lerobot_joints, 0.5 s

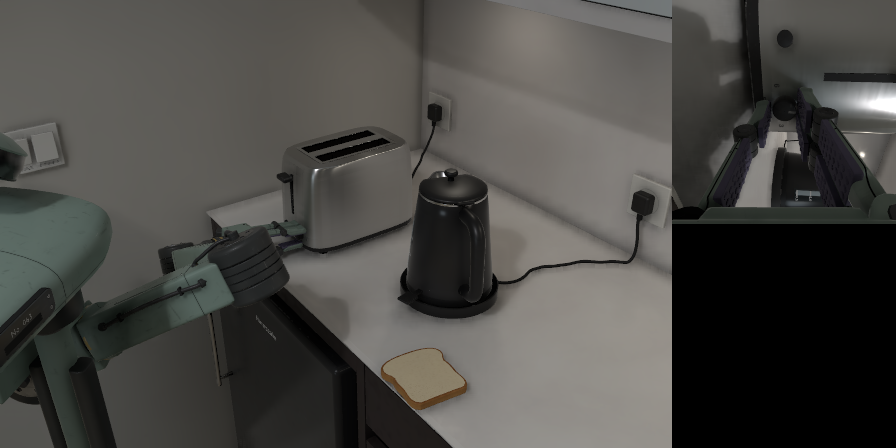R joints 81 115 -103 138 -164 93 28, 711 -261 949, 71 -70 -10, 7 -7 100, 25. Torso joints 568. Camera -536 -665 1685, 85 21 -48, 22 -97 -3
{"j1.pos": 81.4, "j2.pos": 114.8, "j3.pos": -103.1, "j4.pos": 137.9, "j5.pos": -163.9, "j6.pos": 93.1, "j7.pos": 27.6, "grip.pos": 21, "t1.pos": 568.4}

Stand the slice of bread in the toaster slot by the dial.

{"j1.pos": 81.7, "j2.pos": 115.1, "j3.pos": -102.3, "j4.pos": 138.2, "j5.pos": -162.4, "j6.pos": 93.1, "j7.pos": 27.0, "grip.pos": 27, "t1.pos": 568.4}
